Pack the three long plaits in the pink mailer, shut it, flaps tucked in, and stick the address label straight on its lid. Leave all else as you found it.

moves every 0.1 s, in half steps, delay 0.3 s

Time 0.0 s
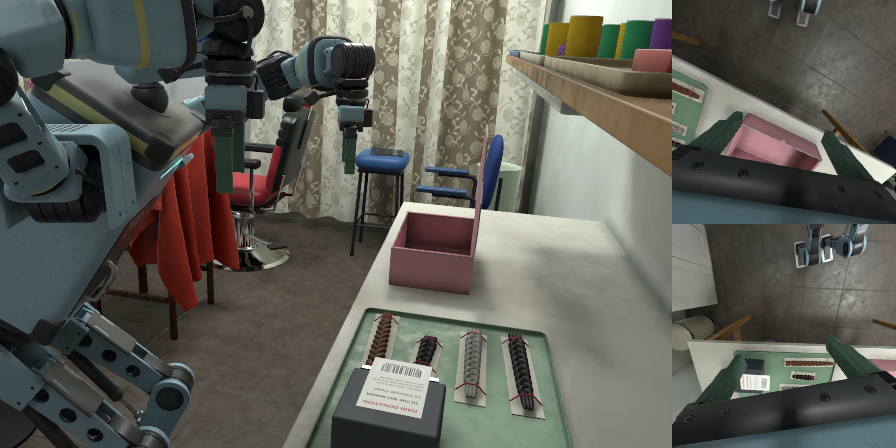C519 R464555444500600500498500600110e403514399 L508571550499600500497500600110e466529612

hold
B501502499
B505506495
B510512490
B516518485
B520523481
B524527477
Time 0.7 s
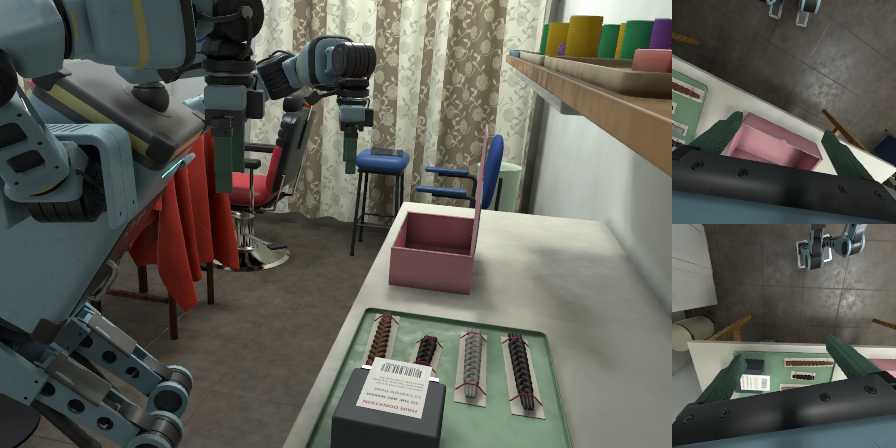C519 R464555445500600500499500600110e403514400 L509571550500600500498500600110e467529613

B527531474
B529533472
B530535470
B531535470
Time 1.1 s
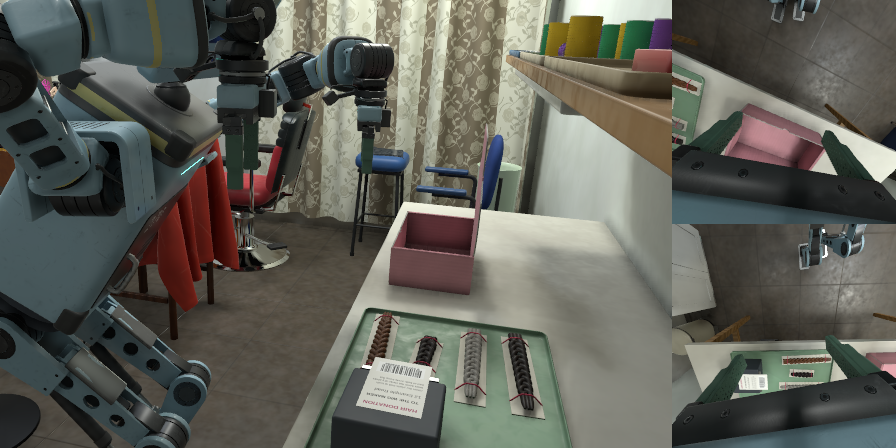C519 R468555450500600500505500600110e404514408 L519571552499600500504500600110e480529617

B530534471
B529532472
B526530474
B523526478
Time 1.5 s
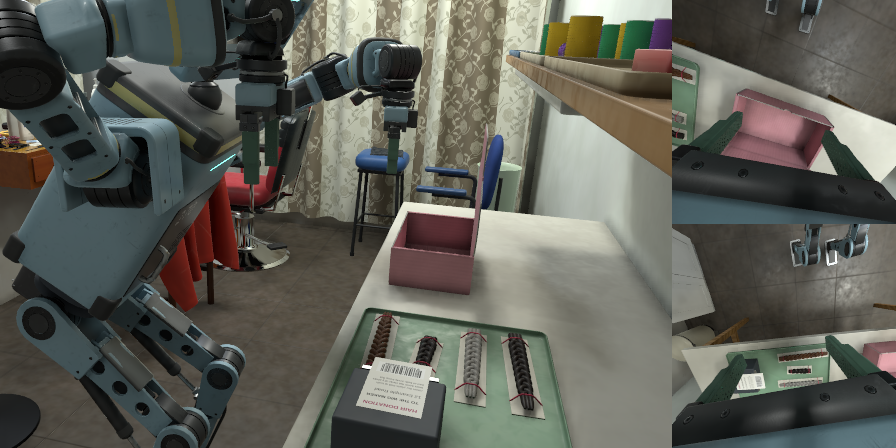C519 R475555458500600500515500599110e407514424 L536571555499600500514500599110e505529623

B519522482
B514517486
B509511491
B504505496
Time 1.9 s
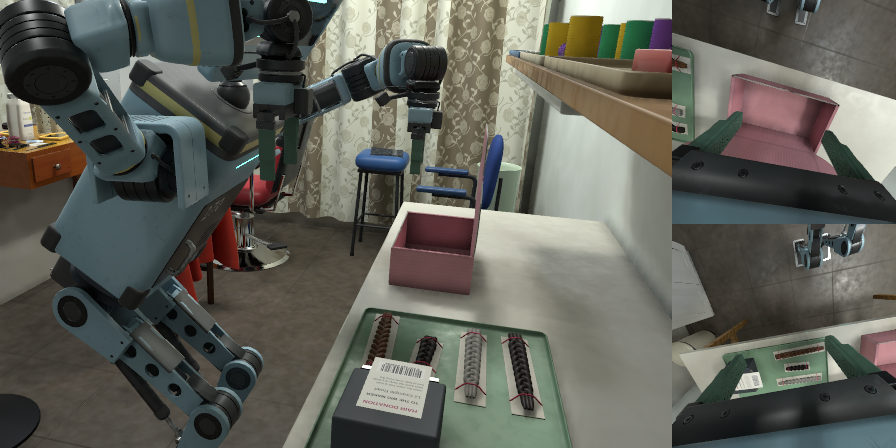C519 R480555464500600500522500598110e410514434 L548572555499600500521500598110e521529626

hold
hold
hold
hold
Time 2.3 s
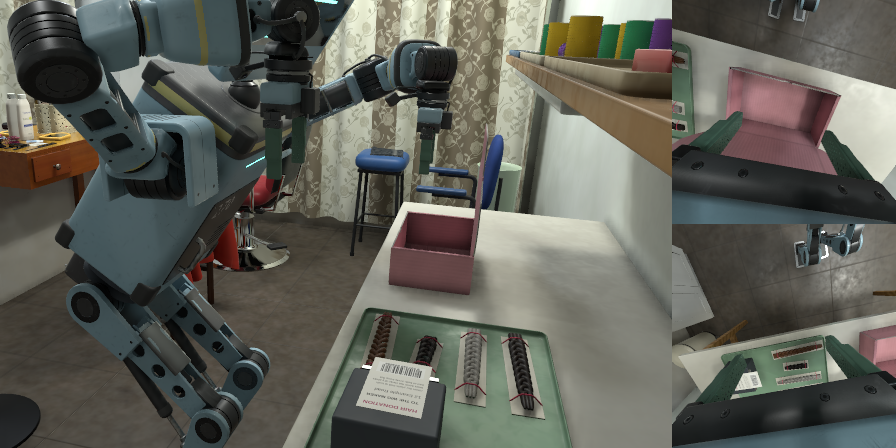C519 R482555465500600500524500597110e411514436 L551572555499600500522500597110e526529626

R491522484500494500496 L507502521496514497494
R480544465497486499490 L512504542494528494486
R470562450497480499500 L515504551494534494500
R466572443496476497494 L516504553494534494493
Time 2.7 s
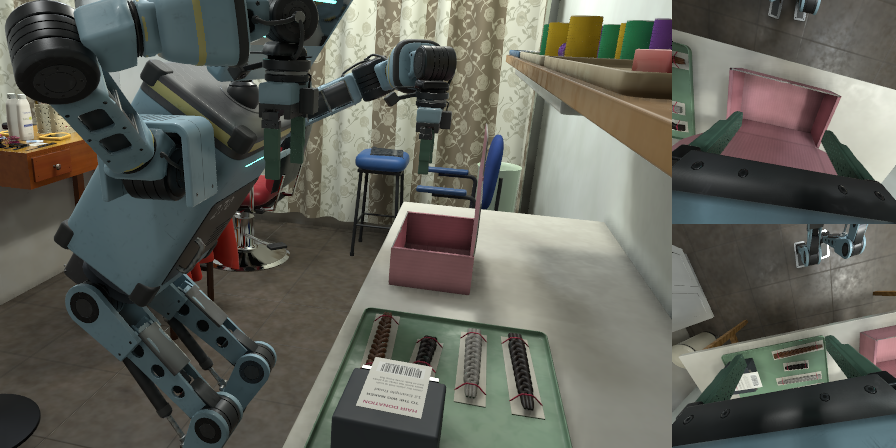C519 R481555464500600500523500597110e411514436 L551572556500600500523500597110e525529626

R468570447496476497500e471606457 L515504547494530494500
R472560454497480499500e479602466 L512502542494528494500
R475552459497484499494e494616469 L510502538495524496492
R485542469497486499500e510604476 L507504528496518497500
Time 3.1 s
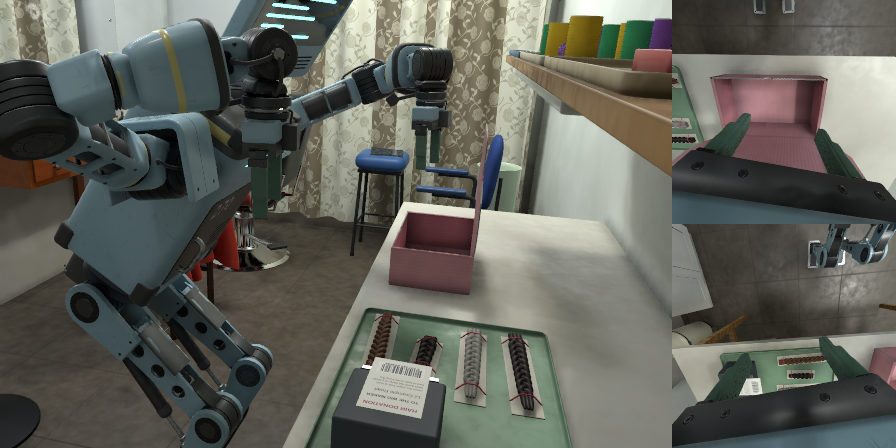C519 R475569453501600498508502600094e406531427 L554572567504600495546503589090e526532638

R497530479498488501500e500548491 L505504518498512497500
R500522484497490502500e479484507 L506500515498510497500
R496522484497490499500 L505500518499510498500
R496524484497490499500 L504502519497510499500
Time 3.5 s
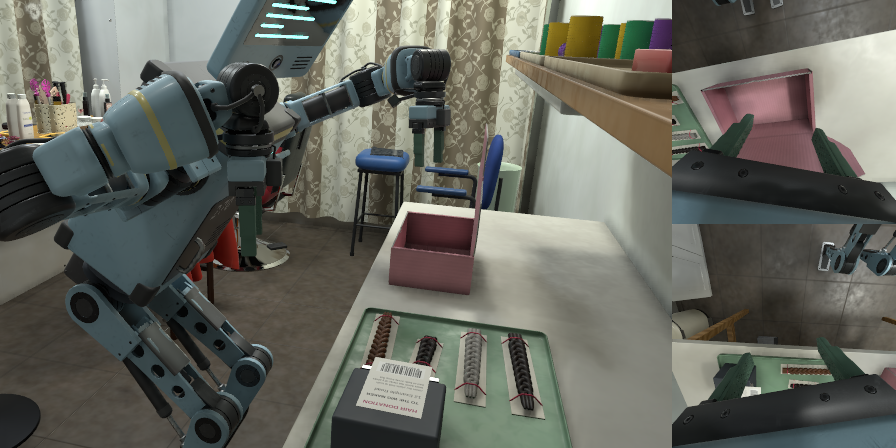C519 R471580445503600498495503600088e404555420 L556573574506599490561504579082e524536649

R497522483499490498500 L504502516497512499500
R508528482499486498496 L507502521498516497493e492502523
R533538477497476499500 L509502536497524495500
R555542479496470497497 L513504548494530494491
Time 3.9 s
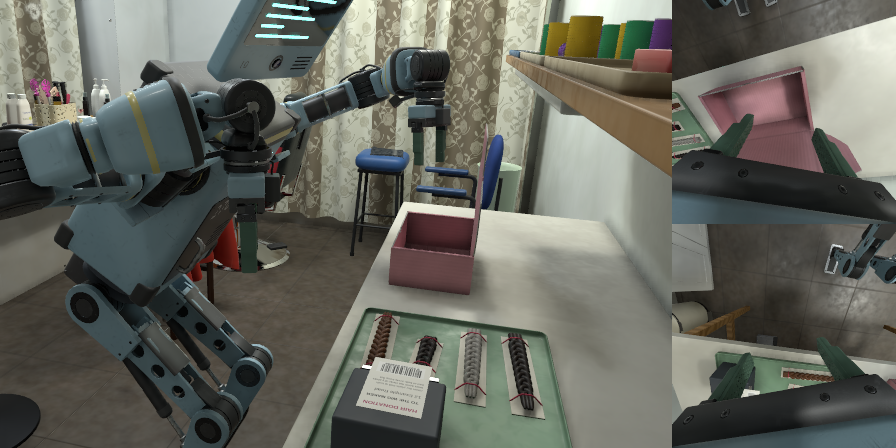C519 R470584443503600496488504599088e398550422 L557573577507599488566505575082e524537651

R568532490496472497500 L514506545493530495500
R571520497496474497500e604612476 L513504539494526494500
R578518500496474497497e611606490 L512502542494526494493
R592518504495470498500e613570501 L513504548494532494500
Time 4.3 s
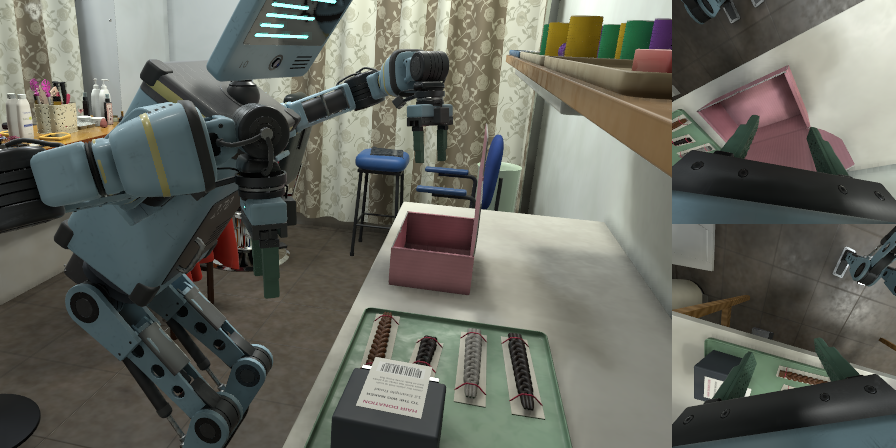C519 R478592438505600495471506595081e402554421 L559574585507598484579504561067e521539659

R602520507495468498500e606542509 L514504554494536494493
R609518506494466497500e594512512 L515504556494536494500
R608520504495466496495e581498514 L512504555492536493492
R606518505495466496500e575488515 L512506555492536493500
